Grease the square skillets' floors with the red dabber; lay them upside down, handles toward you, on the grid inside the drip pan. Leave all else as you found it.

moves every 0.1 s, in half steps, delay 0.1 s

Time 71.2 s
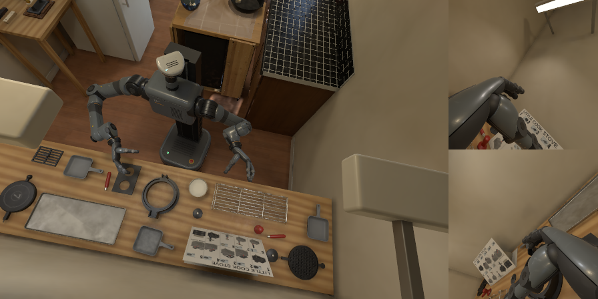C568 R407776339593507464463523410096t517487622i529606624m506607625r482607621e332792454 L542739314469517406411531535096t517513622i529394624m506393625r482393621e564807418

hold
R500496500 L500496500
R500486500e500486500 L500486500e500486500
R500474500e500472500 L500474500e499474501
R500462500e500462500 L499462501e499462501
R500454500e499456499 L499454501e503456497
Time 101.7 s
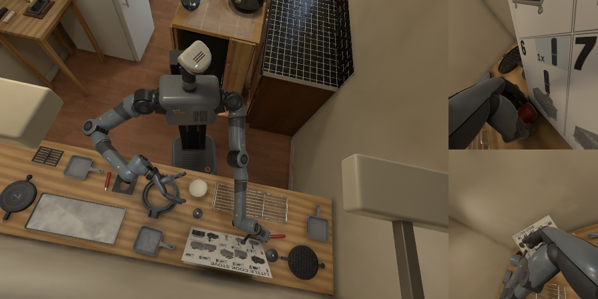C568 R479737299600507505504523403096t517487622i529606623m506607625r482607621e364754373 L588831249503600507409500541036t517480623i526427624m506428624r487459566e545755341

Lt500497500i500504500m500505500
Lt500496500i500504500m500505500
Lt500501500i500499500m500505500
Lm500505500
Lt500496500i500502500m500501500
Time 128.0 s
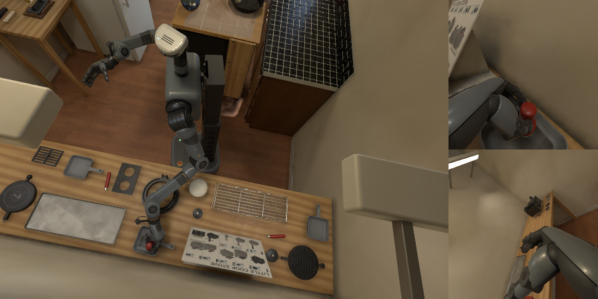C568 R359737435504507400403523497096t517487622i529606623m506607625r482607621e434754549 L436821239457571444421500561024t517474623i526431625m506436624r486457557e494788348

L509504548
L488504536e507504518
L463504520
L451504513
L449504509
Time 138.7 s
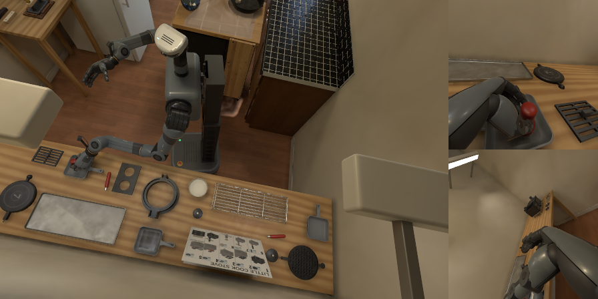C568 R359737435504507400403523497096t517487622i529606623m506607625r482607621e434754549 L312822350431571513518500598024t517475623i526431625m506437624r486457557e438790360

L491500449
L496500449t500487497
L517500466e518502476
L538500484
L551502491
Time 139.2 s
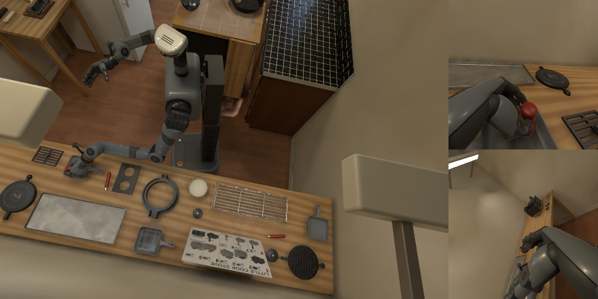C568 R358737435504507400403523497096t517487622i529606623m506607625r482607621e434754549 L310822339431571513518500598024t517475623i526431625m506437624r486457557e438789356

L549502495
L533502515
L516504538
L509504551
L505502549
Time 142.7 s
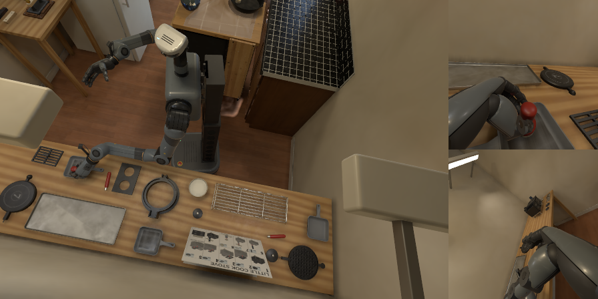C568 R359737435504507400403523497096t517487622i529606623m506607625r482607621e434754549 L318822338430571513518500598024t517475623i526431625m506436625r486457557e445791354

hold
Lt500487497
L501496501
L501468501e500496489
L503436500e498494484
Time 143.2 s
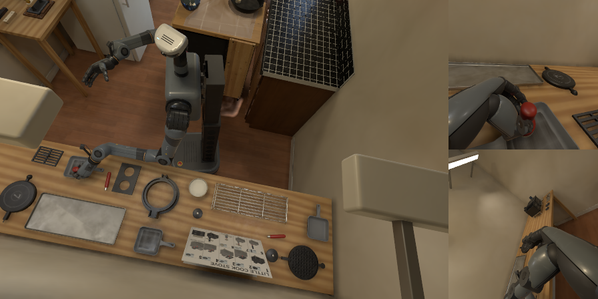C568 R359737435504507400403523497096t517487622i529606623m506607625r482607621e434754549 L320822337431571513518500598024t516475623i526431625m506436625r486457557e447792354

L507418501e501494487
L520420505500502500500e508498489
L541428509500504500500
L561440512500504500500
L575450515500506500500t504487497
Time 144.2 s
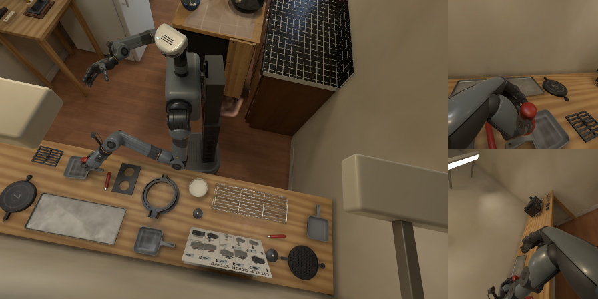C568 R359737435504507400403523497096t517487622i529606623m506607625r482607621e434754549 L347790343431571517524500597024t516475623i526431625m506436625r486457557e467793348

L550478512
L516492504
hold
hold
hold
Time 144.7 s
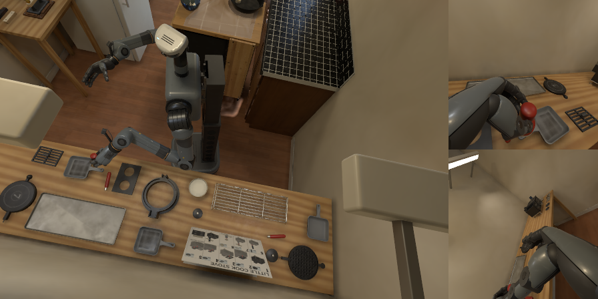C568 R359737435504507400403523497096t517487622i529606623m506607625r482607621e434754549 L358785346432571519527500596024t516475623i526431625m506436625r486457557e476793348

hold
L501500501
hold
L500502500
hold
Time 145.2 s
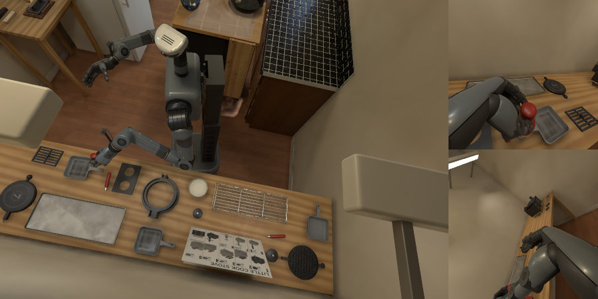C568 R359737435504507400403523497096t517487622i529606623m506607625r482607621e434754549 L358785346432571519527500596024t516475623i526431625m506436625r486457557e476793348

hold
hold
B498500501
B492500503
B483500506
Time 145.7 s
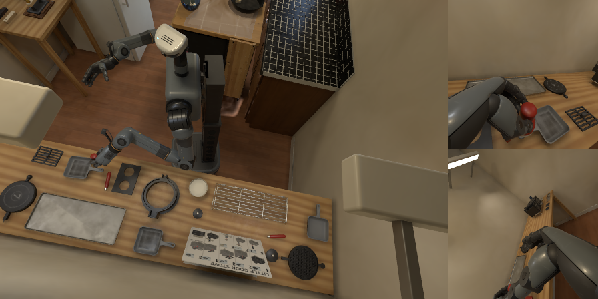C568 R359738435504507400403523497096t517487622i529606623m506607625r482607621e434754549 L358786346432571519527500596024t516475623i526431625m506436625r486457557e477793348

Lt504487497 B474500510
B466500513
B459499515
B452499517
B445499519
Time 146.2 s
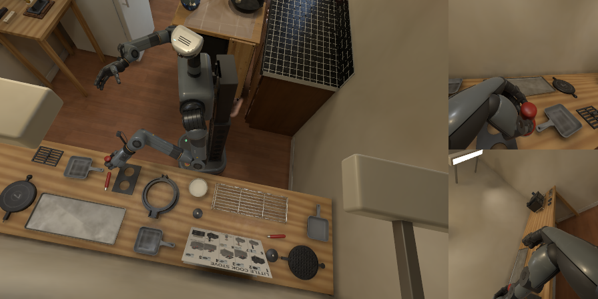C568 R377737431509507401403523493096t517487622i529606623m506607625r482607621e445754549 L379786342431571516523500597025t517475623i526431625m506436625r486457557e495793350

B440499519
B437499521
B434499522
R500500500 B431498523
B431498524
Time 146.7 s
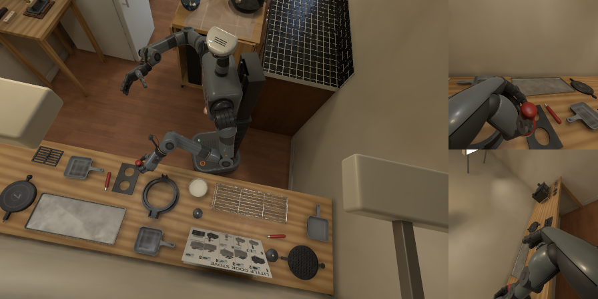C568 R411737427516507402404523486096t517487622i529606623m506607625r482607621e470754549 L421786338430571511515500599025t517475623i526431625m506436625r486457557e534793354

L503498500 B432498522
R500500500 B432499520
B435499520
B439499521
B444499520
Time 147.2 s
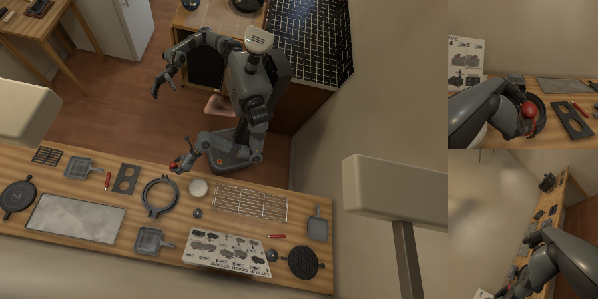C568 R449737425525507403405523477096t517487622i529606623m506607625r482607621e497754552 L466785338429570505506500600025t517475623i526431625m506436625r486457557e578793364

B450499517
B457499514
R496502501 L496502501 B464499511
B472499508
B481499505
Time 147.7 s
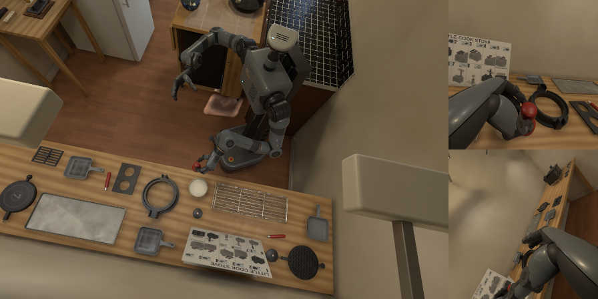C568 R474737425530507405407523472096t517487622i529606623m506607625r482607621e515754555 L497785339429570500500500600025t517475623i526431625m506436625r486457557e609793372

B490500502
B497500502
B501500508
B503500518
B504500529
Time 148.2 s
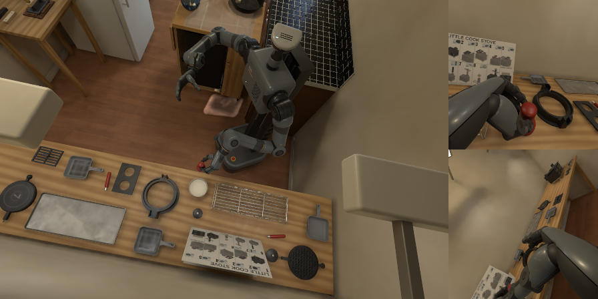C568 R477737424532507406407523470096t517487622i529606623m506607625r482607621e519754556 L501786339429571499499500600025t517475623i526431625m506436625r486457557e615793374

R503498497 L503500497 B504500538
L503500497 B505500546
R500500497 Lt501487497 B506500553
L501500499 B507500559
B508500565
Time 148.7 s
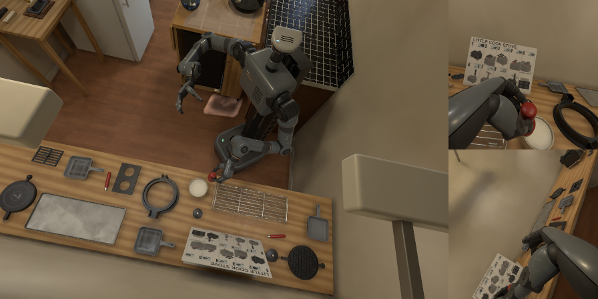C568 R482737404547507412413523455096t517487622i529606623m506607625r482607621e502754542 L520786324430571487482500598024t516475623i526431625m506436625r486457557e624793377

R501500499 B508500571
L501498499 B509500576
B510500579
B510500582
R501500499 B509500584
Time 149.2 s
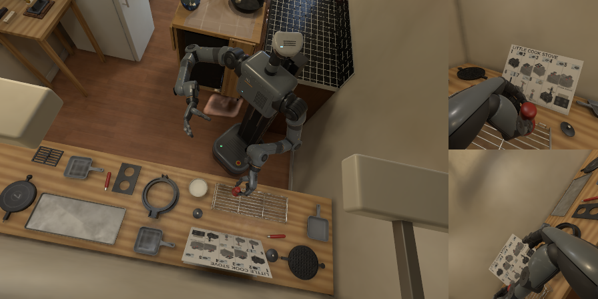C568 R497737372569507428429523434096t517487622i529606623m506607625r482607621e479754512 L555786305436571469456500590024t516475623i526431625m506436625r486457557e641793385

B510501583
B510501581
B509500578
Lt504487497 B509500575
B509500571
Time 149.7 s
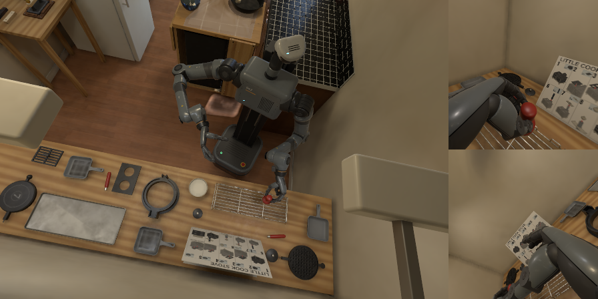C568 R523737343588507452452523415096t517487622i529606623m506607625r482607621e464754471 L598786297448571452431500573024t516475623i526431625m506436625r486457557e656793399

B508500566
R499500501 B507500559
B506500551
B505500542
B504500533
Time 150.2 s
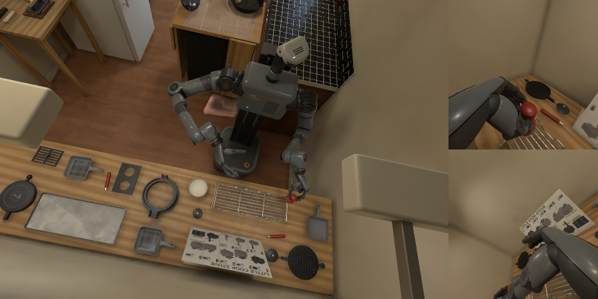C568 R546737328596507473472523407096t517487622i529606623m506607625r482607621e461754438 L631786300461571441417500556025t517475623i526431625m506436625r486457557e665793413

L497500500 B504500524
R497500500 B502500515
R496500501 L496500499
hold
hold
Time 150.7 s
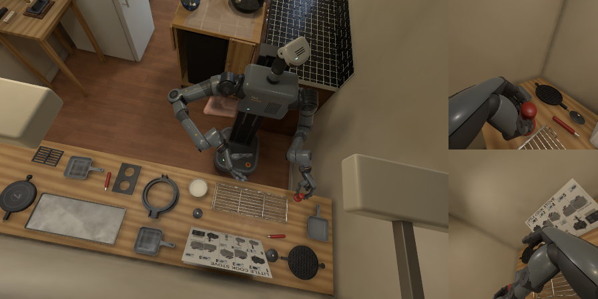C568 R554737325598507479478523405096t517487622i529606623m506607625r482607621e462754426 L639786302465571439413500550025t517475623i526431625m506436625r486457557e667793418

hold
L500500500
hold
hold
Lt501487497
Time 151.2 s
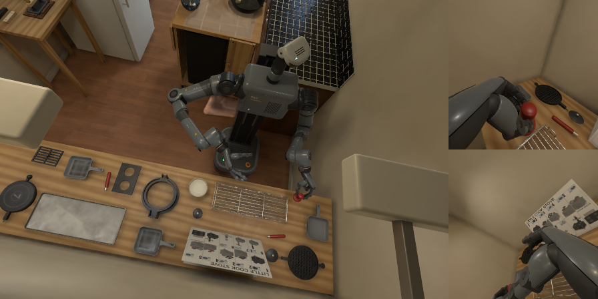C568 R553737325598507479478523405096t517487622i529606623m506607625r482607621e462754427 L639786302464571439413500550025t517475623i526431625m506436625r486457557e666793417

hold
hold
L529516470501492501500
L559532440501484501500
L570538428503480503500e498498456
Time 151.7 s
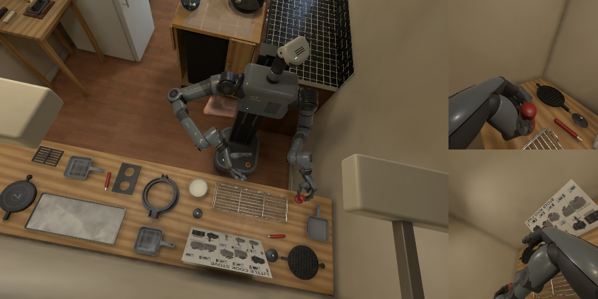C568 R553737325598507479478523405096t517487622i529606623m506607625r482607621e462754427 L643788297467571438411499547024t516475623i526431625m506436625r486457557e666793416

L574538430503480503500e502494455
L578534434501480501500e501494456
L580534441501480501500e501494456
L583534444501482501500e502492458
L586534444501482501500e504488456
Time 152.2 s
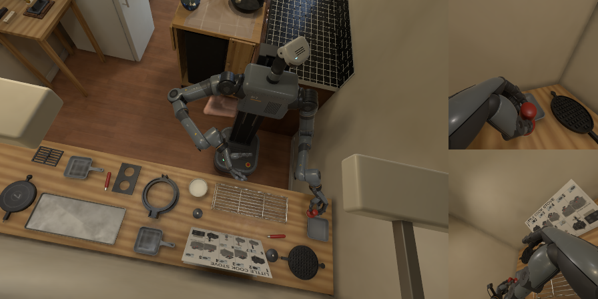C568 R553737325598507479478523405096t517487622i529606623m506607625r482607621e462754427 L664798279477572434405496530024t516475623i526431625m506436625r486457557e666792404

L588534446500480503500t504487497e504486456
L588534452500480503500e504484456
L590534456501482501500e505480455
L586530461501484501500e506478456
L555518475500490500500
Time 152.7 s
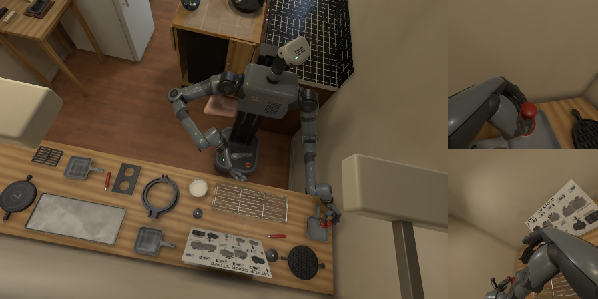C568 R553737325598507479478523405096t517487622i529606623m506607625r482607621e462754427 L688808266486572432401494514025t517475623i526431625m506436625r486457557e667788391

hold
L503498500
hold
hold
hold
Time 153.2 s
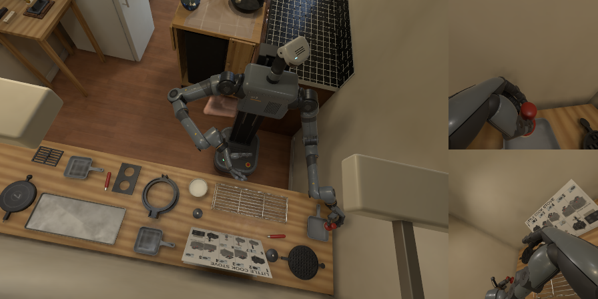C568 R553737325598507479478523405096t517487622i529606623m506607625r482607621e462754427 L693809264488572432401494511025t517475623i526431625m506436625r486457557e667786388

L499502499
L499500499
hold
hold
L500500500
hold
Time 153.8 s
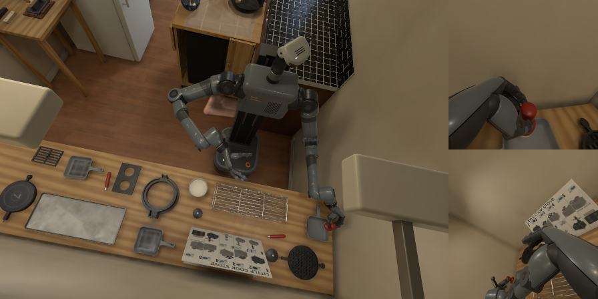C568 R553737325598507479478523405096t517487622i529606623m506607625r482607621e462754427 L693810263488572432401494511025t517475623i526431625m506436625r486457557e667786388

L482506496
L449516489
L440532487t501487497
L457546489
L480548495
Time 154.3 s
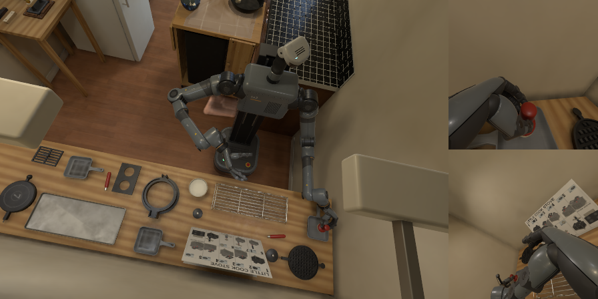C568 R553737325598507479478523405096t517487622i529606623m506607625r482607621e462754427 L684815261488572432401494511024t516475623i526431625m506436625r486457557e663787386

L494542500
L501526501
L501512501
hold
hold
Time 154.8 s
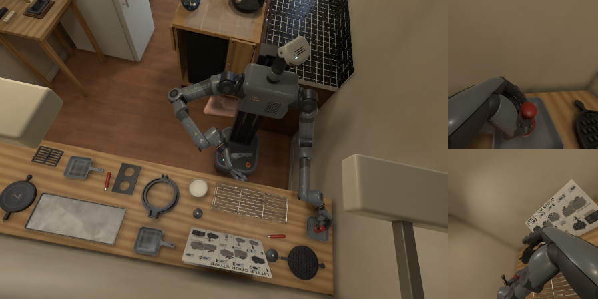C568 R553737325598507479478523405096t517487622i529606623m506607625r482607621e462754427 L682822261488572432401494511024t516475623i526431625m506436625r486457557e660788386

hold
L510504510
L523504519
L530504524e524502524
L526504522e521502521
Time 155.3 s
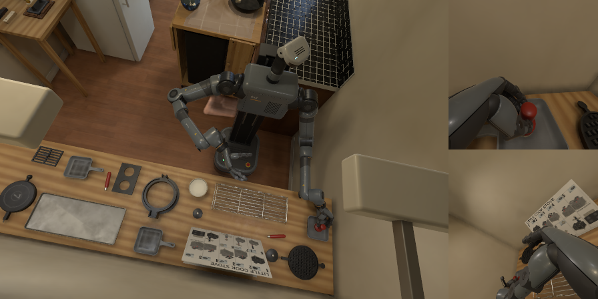C568 R553737325598507479478523405096t517487622i529606623m506607625r482607621e462754427 L685822263488572432401494511024t516475623i526431625m506436625r486457557e661788388

L500504517
L469504512501500501500
L451504511
L449504506
L464504485
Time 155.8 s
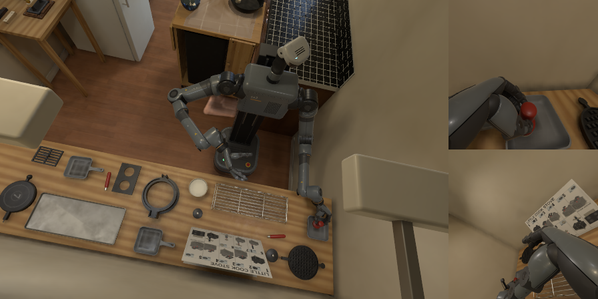C568 R553737325598507479478523405096t517487622i529606623m506607625r482607621e462754427 L680822267488572432401494511024t516475623i526431625m506436625r486457557e662790392

L481504462
L488504449t503487497
L494504449
L515504464
L538502481
